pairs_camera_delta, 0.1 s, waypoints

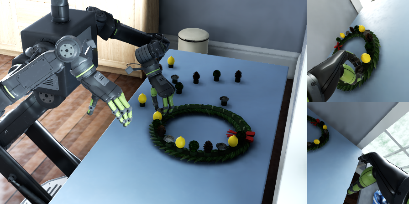R -125 38 1333, -2 87 50, 95 17 -26, 96, tips 15 -12 123, 21 106 124, 4 106 125, -13 107 122, -28 104 102. L 28 30 1824, -1 86 50, -69 -37 62, 27, tips 15 -27 124, 24 -69 125, 5 -70 125, -10 -43 56, -22 -42 51. Base. Camera 1775, 2 -87 -50

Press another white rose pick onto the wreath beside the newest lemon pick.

R: position x=+0 y=+1 z=+0 rotation rx=-0.1 ry=+0.0 rz=+0.0 | L: position x=+0 y=+3 z=+1 rotation rx=-0.1 ry=+0.3 rz=+0.0 grip=-14 thumb thumb_x=+2 thumb_y=-27 thumb_z=-10 index index_x=-2 index_y=+16 index_z=-4 middle middle_x=+0 middle_y=+13 middle_z=-5 ring ring_x=+0 ring_y=+0 ring_z=+0 little little_x=+0 little_y=+0 little_z=+0 | base forward=+0 left=+0 turn_left=+0.0
